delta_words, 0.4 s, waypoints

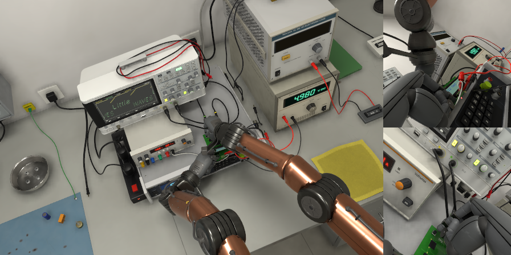R -114 1100 702, -29 95 15, -31 -24 92, 0, tips 17 37 67, 15 40 104, 5 36 63, -9 34 55. L -85 1118 616, 45 65 61, -39 76 -52, 0, tips 18 -37 67, 14 -40 105, 5 -37 62, -8 -34 55. Camera 1229, -13 83 55, 99 15 0

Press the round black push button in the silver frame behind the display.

R left 2 down 9 away 1 tipaway 0t500500500i500500501m501501500r500499501 L left 1 down 4 near 1 tipaway 0t500500500i499498500m500501500r500500500
